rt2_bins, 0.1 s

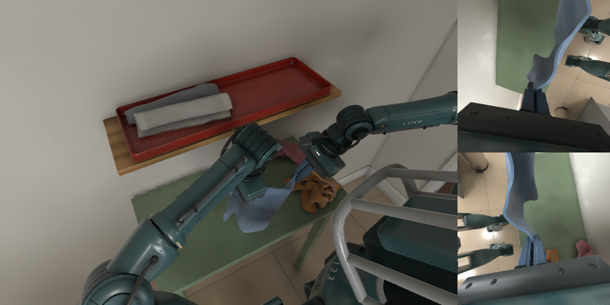R 362 -36 253, 18 39 -90, 98 4 21, 3. L 367 150 301, 25 5 -97, -97 0 -25, 3. Base. Camera 53 316 836, 60 -29 -75, -44 -90 -1

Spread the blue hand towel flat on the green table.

0 128 124 133 117 126 125 247 126 129 124 128 129 128 247 128 128 128
